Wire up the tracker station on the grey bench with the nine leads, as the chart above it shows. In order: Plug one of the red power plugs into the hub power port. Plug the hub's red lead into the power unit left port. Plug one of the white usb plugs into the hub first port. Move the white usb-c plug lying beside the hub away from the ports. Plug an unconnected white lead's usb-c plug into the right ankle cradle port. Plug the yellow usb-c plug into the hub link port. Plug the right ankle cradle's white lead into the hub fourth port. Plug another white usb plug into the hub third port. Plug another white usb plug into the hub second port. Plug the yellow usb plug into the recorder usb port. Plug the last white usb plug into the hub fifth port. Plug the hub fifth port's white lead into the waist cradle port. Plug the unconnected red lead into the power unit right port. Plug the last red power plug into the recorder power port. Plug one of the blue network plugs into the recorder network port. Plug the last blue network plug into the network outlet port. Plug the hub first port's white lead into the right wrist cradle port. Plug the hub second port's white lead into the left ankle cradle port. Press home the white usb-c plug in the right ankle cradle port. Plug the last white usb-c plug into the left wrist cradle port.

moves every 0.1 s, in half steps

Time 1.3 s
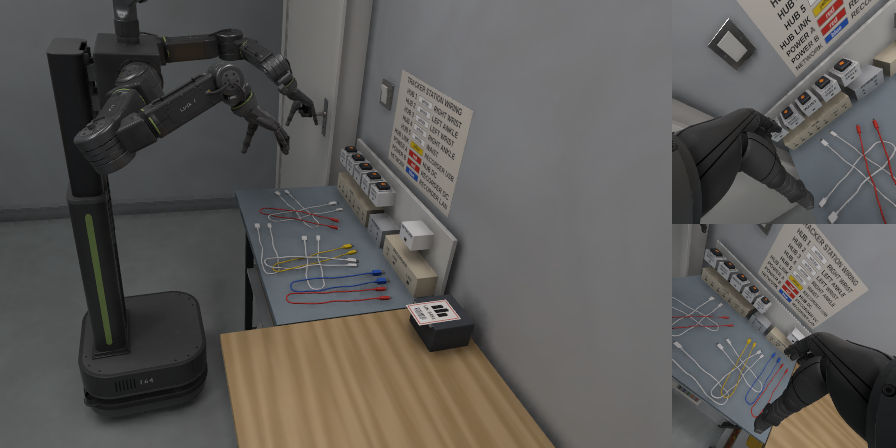C530 R470617540499600501594501534081t513490603i518589604m503590605r489590602l476588586e392605496 L490633647500600500406500466060t513511603i513411604m505464563r491467556l482468550e421587700

R453606502517488520500e448550506
R432646517528482526500e432574514
R413670540540478530500e419590524
R401676568551476528500e415602536
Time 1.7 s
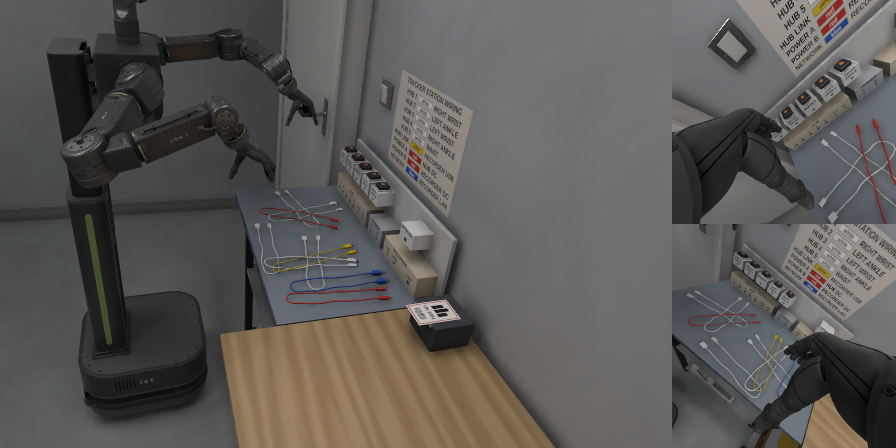C530 R462636541487598512591508542081t513490603i518589604m503590605r489590602l476588586e382615498 L490633646500600500406500466060t513511603i513411604m505464563r491467556l482468550e421587700

R398660596556476525500e418604546
R406632609557478518500e429598552
R422596607550482513500e447580548
R446560582537486508500e466556535
